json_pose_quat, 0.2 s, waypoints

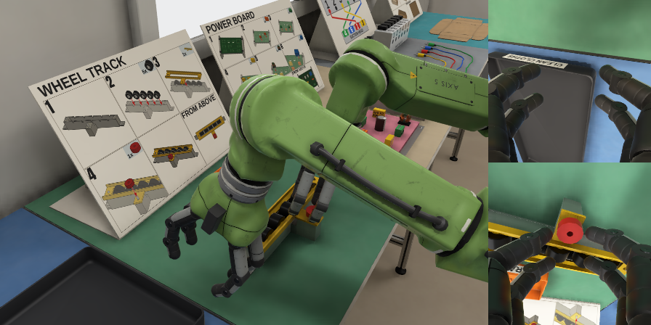R 514 -38 70, 25 3 -97, -12 99 0, 33, tips 18 -25 147, 18 24 147, -18 24 146, -18 -25 146. L 604 184 107, 36 -1 -93, -90 23 -36, 60, tips 18 38 147, 18 -38 147, -18 -38 147, -18 38 147. Base. Camera 407 569 528, 29 -80 -52, -94 -34 0
{"right": {"position": [0.514, -0.038, 0.070], "rotation": [0.129, -0.059, 0.990, 0.007], "gripper": 0.033, "thumb": [0.018, -0.025, 0.147], "index": [0.018, 0.024, 0.147], "middle": [-0.018, 0.024, 0.146], "ring": [-0.018, -0.025, 0.146]}, "left": {"position": [0.604, 0.184, 0.107], "rotation": [0.142, -0.608, 0.772, -0.120], "gripper": 0.060, "thumb": [0.018, 0.038, 0.147], "index": [0.018, -0.038, 0.147], "middle": [-0.018, -0.038, 0.147], "ring": [-0.018, 0.038, 0.147]}, "base": [0.000, 0.000, 0.000]}

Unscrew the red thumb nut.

{"right": {"position": [0.510, -0.052, 0.070], "rotation": [0.120, 0.397, 0.908, -0.053], "thumb": [0.018, -0.025, 0.146], "index": [0.018, 0.025, 0.147], "ring": [-0.018, -0.024, 0.146]}, "left": {"thumb": [0.018, 0.038, 0.146]}, "base": [-0.001, 0.001, 0.000]}
